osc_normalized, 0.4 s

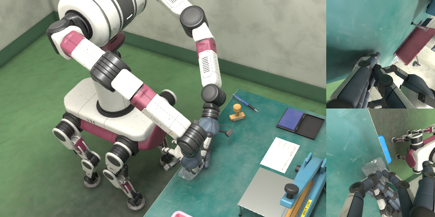R 637 -323 40, -28 19 -94, -90 28 33, 0, tips 0 -6 146, 23 95 135, 0 10 150, -23 95 135. L 671 -276 42, 22 -82 -53, 57 -33 75, 0, tips 0 -17 145, 23 -9 155, 0 -29 158, -23 -9 156. Camera 1226 -1113 1268, -46 56 -69, 83 54 -12

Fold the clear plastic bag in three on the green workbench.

[0.000, 0.000, 0.000, 0.000, 0.000, 0.000, 1.00, 0.000, 0.000, 0.000, 0.000, 0.000, 0.000, 0.000, 0.000, 0.000, 0.000, 0.000, 0.000, 0.002, 0.001, -0.007, 0.000, 0.000, 0.000, 1.00, 0.000, 0.000, 0.000, 0.000, 0.000, 0.000, 0.000, 0.091, -0.038, 0.000, 0.000, 0.000]
